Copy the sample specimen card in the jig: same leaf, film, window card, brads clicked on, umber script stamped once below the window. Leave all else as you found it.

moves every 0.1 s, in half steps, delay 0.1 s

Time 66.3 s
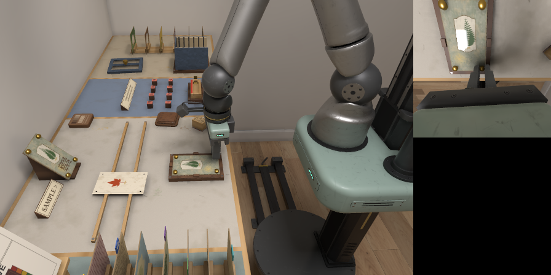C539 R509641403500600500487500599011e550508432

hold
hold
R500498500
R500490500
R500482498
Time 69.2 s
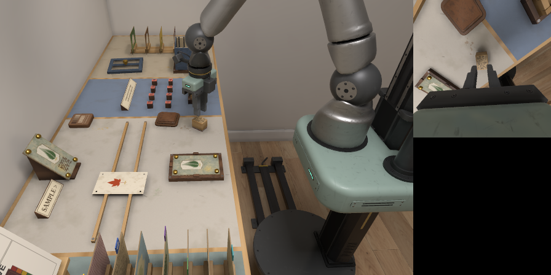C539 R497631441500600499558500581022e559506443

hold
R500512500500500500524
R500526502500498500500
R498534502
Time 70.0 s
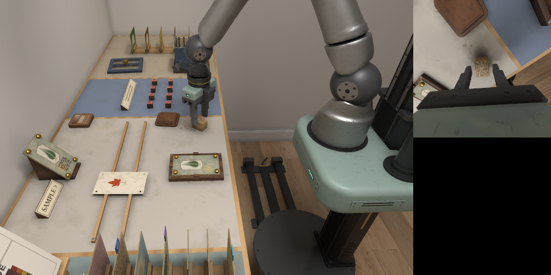C539 R497639442500600500557500582046e553510445

hold
hold
R500500500500498500460
R500500500500498500460
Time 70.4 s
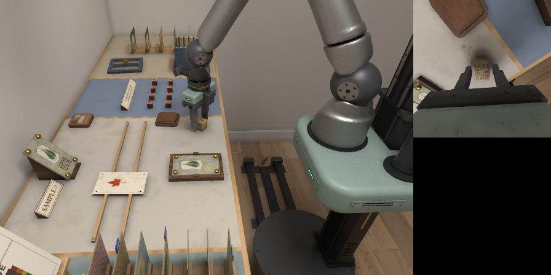C539 R497642442500600500557500582046e552511445

R500500500500500500460
R500500500500500500490
R500496500500500500490
R498478500500502500490
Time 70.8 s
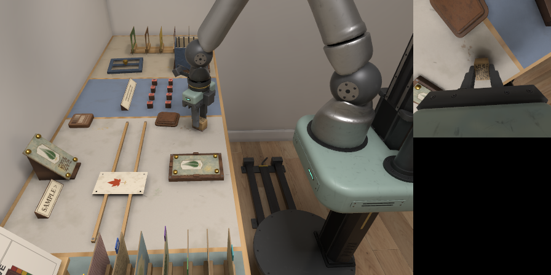C539 R497642442500600500556500583029e552511445

R492462504500504500500
R466466514500512500500
R436480524500522500500
R422492530500526500500e462528520
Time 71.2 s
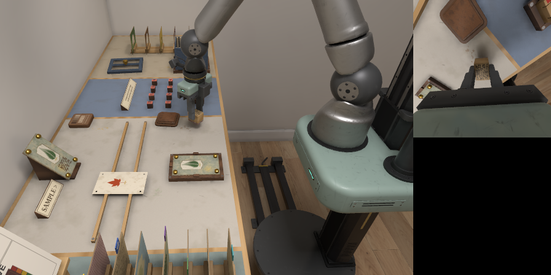C539 R492635444500600500562500579029e554510444

R420498532500528500500
R422500532500528500500
R430502526500524500500
R454508518502516502500
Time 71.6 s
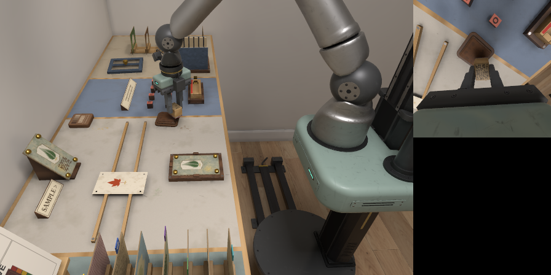C539 R474635451501600499577500564029e544517448

R476514508502508502500
R490518504
R498518502
R500512500
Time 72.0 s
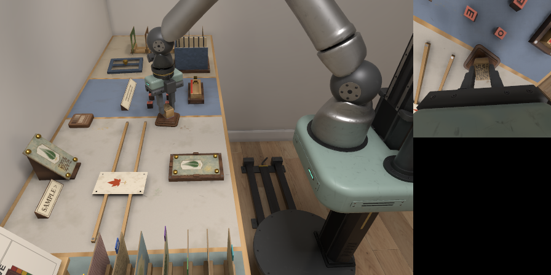C539 R469638453500600500580500560029e539521449

R502508498
hold
hold
R506486492500502500500
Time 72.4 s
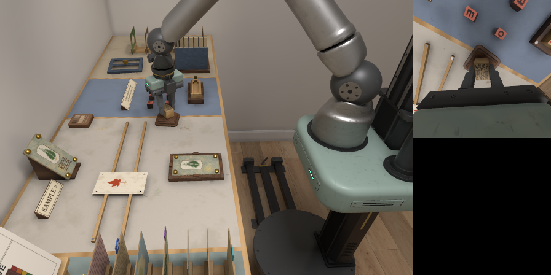C539 R469638453500600500580500560029e539521449

R514466480500506500500
R530468452500514500500
R544486426500522500500
R552498414500526500500e526468456
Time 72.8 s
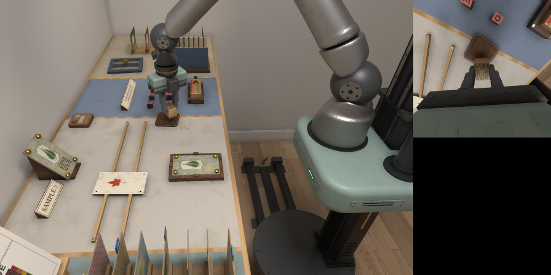C539 R474633445500600500585500553029e543517445

R556498412498526500500
R554500414498526498500
R552500412500526498500
R554500412500526500500
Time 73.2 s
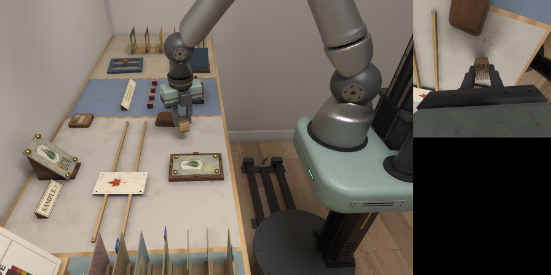C539 R486633426500600500594500535029e548510434

R554500412500526500500
R554500414500526500500
R552500416498526500500
R548504422498524500500
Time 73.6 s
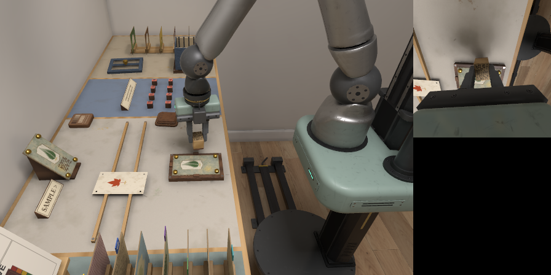C539 R497633407500600500599500516029e553505423

R540510434500520498500
R522518460500512500500
R508522486
R500522498e480510506
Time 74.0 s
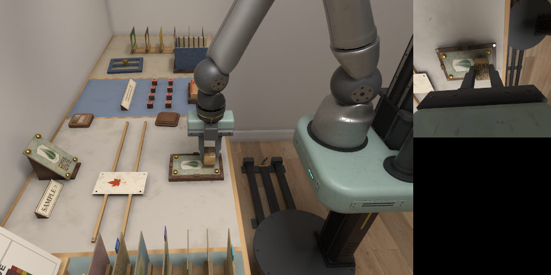C539 R505636395500600500600500504029e555504416

R500516500
R500508502
hold
hold
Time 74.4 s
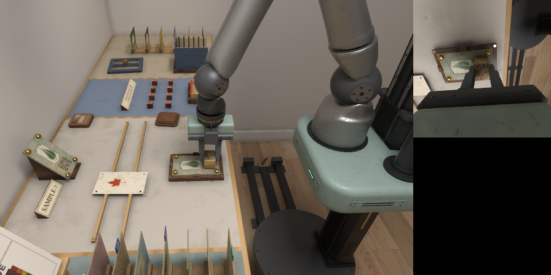C539 R505638395500600500600500504029e552505416

R498482504500498500500
R498464514500492500500
R492468546500474500500
R486488578500456500500
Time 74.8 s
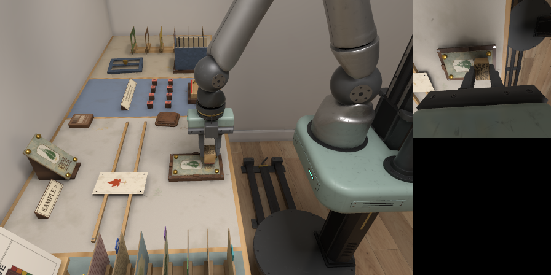C539 R504633397499600500600501509029e556504417

R485498594500448498500
R485500596500446500500
R485500594500446500500
R485500594500446500500
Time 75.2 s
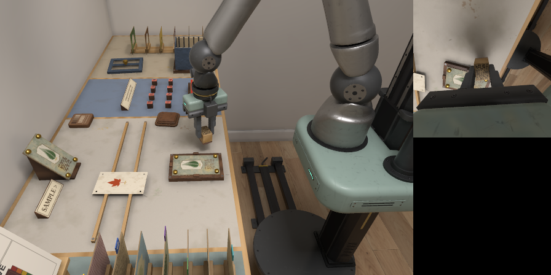C539 R501633418500600499589500546029e557504427

R485502594502446500500e500512558
R486506590502448500500e496514558
R488518570500460500500e488518546
R492532544500472500500e478522536
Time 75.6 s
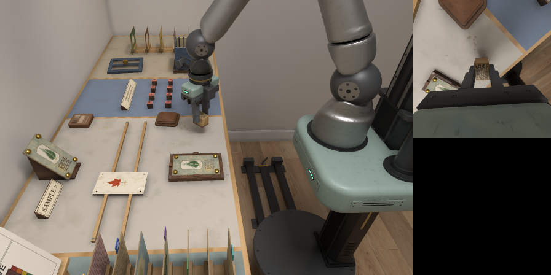C539 R498633438500600500564500576029e557506439

R496536522502486500500
R498530508
R500520500500498500500
R500514498
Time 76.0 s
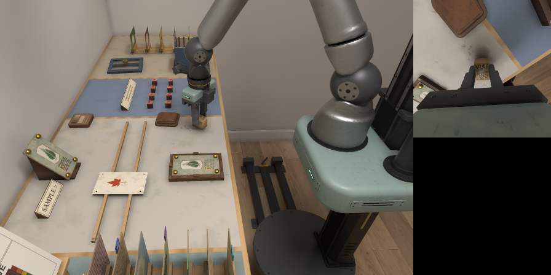C539 R497640442500600500557500582029e552510444

hold
hold
hold
R500500502500500500521
hold
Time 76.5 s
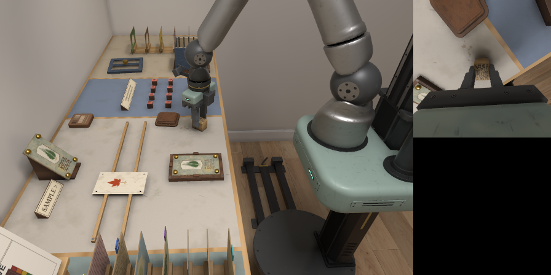C539 R497642442500600500556500583029e551511445

R500500500
hold
R500488500
R500468500
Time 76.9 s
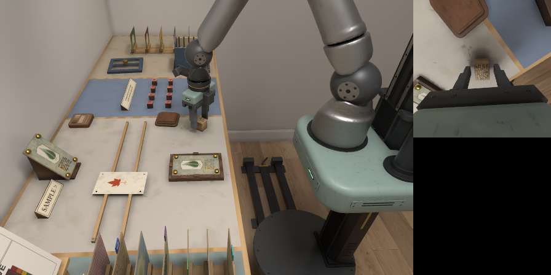C539 R497642442500600500556500583050e551511445

R500448498
R500436494
R500430486
R498432480
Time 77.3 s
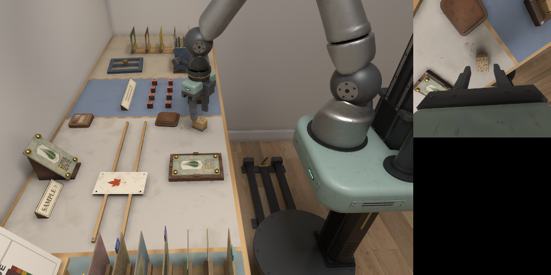C539 R497632441500600500556500583050e558506442

R498444478
R500460484
R500478490
hold
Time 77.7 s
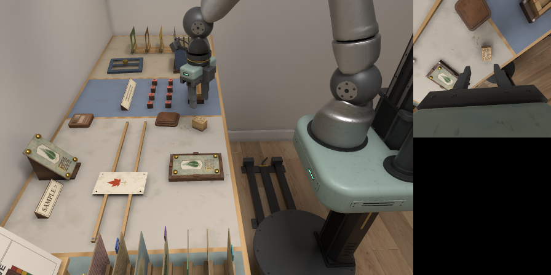C539 R497619437500600500556500583050e565502436

R500498500
hold
hold
hold
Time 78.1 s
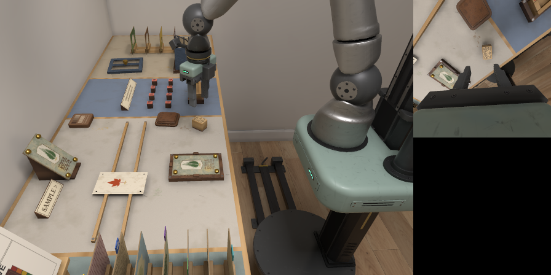C539 R497618437500600500556500583050e566502435

hold
hold
hold
hold
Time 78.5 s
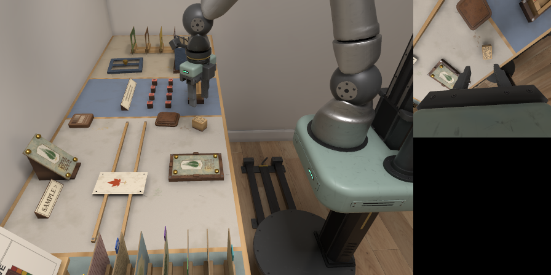C539 R497618437500600500556500583050e566502435

hold
hold
hold
hold
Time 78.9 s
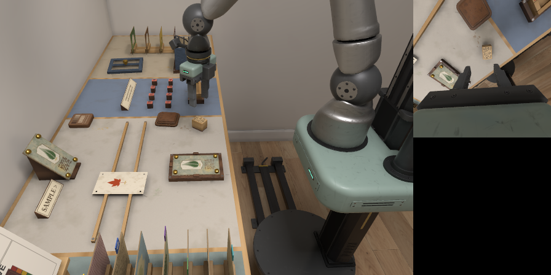C539 R497618437500600500556500583050e566502435

done
